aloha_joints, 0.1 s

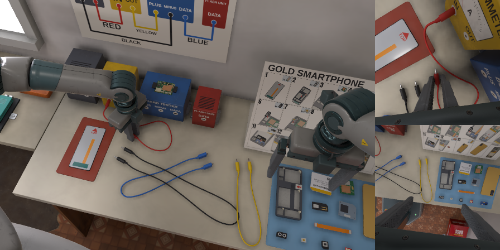R joints -15 118 9 128 -72 69 -139, 418 -434 286, 0 0 -100, 0 -100 0, 128. L joints 75 21 -99 93 -106 77 -35, 582 52 12, 0 0 -100, 94 -35 0, 18. Torso joints 734. Base. Camera 62 -233 985, 52 10 -85, 23 -97 2
[1.306, 0.361, -1.724, 1.629, -1.842, 1.344, -0.608, 0.14, -0.255, 2.058, 0.166, 2.236, -1.254, 1.197, -2.434, 1.00, 0.734, 0.000, 0.000, 0.000]

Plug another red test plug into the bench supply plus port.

[1.307, 0.361, -1.724, 1.629, -1.841, 1.345, -0.608, 0.00, -0.255, 2.058, 0.166, 2.236, -1.254, 1.197, -2.434, 1.00, 0.734, 0.000, 0.000, 0.000]
